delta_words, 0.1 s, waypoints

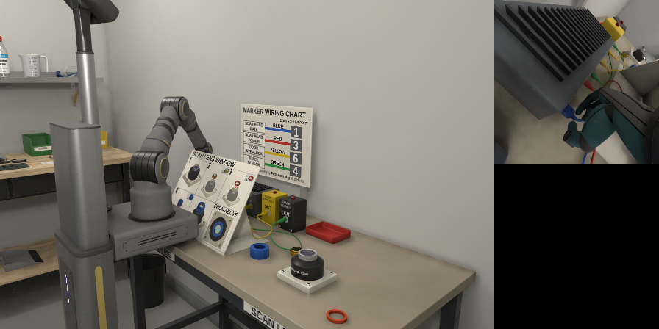R -137 493 1616, -14 96 22, 62 26 -74, 8, tips 15 25 91, 15 54 92, 6 36 62. Base. Camera 531, 0 21 98, 100 0 0

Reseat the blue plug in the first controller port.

R right 2 up 19 near 3 tipleft 1 close 1t500500500i500499500m500500500 B500501500
